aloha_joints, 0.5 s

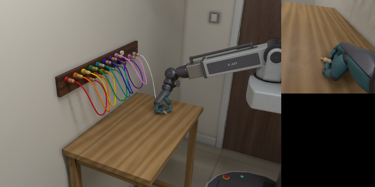R joints -3 70 64 36 -65 -48, 550 146 -4, -38 15 -91, 69 70 -17, 1, tips 17 32 104, 19 60 103, 6 36 87, -9 31 78, -18 32 70. Torso joints 703. Base. Camera 92 1529 784, 37 -83 -42, -91 -41 1
[-0.055, 1.213, 0.064, 0.628, -1.129, -0.831, 0.01, 0.017, 0.032, 0.104, 0.019, 0.060, 0.103, 0.006, 0.036, 0.087, -0.009, 0.031, 0.078, -0.018, 0.032, 0.070, 0.703, 0.000, 0.000, 0.000]

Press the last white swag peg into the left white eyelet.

[-0.055, 1.208, 0.065, 0.628, -1.126, -0.833, 0.00, 0.019, 0.048, 0.096, 0.021, 0.047, 0.096, 0.007, 0.033, 0.080, -0.008, 0.030, 0.072, -0.016, 0.031, 0.064, 0.703, 0.000, 0.000, 0.000]
